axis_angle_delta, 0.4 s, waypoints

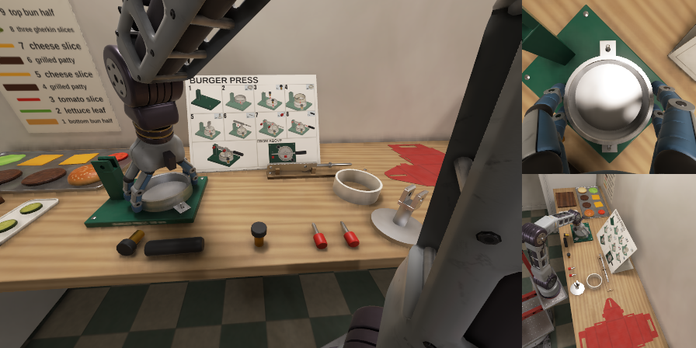R 748 248 41, 30 16 -94, 48 -88 0, 119, tips 19 -68 148, 18 67 148, -18 67 148, -18 -68 148. Base. Head -21 31. Camera 332 158 291, 80 -31 -51, -36 -93 0

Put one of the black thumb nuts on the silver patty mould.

position: 0.0 0.0 0.3; gripper: 12.6; thumb: 0.0 -0.5 -0.1; index: 0.0 0.6 -0.1; middle: 0.0 0.5 -0.1; ring: 0.0 -0.5 -0.1
